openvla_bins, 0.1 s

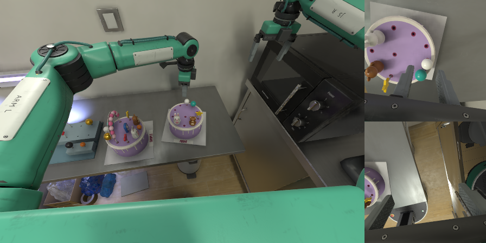R 336 -259 558, -1 61 79, 100 -5 5, 110. L 13 -146 662, -1 60 80, 11 -79 60, 38. Base. Camera 634, 0 -61 -79

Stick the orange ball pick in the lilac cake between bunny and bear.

128 128 128 128 128 128 255 113 128 117 127 127 127 88 128 128 128
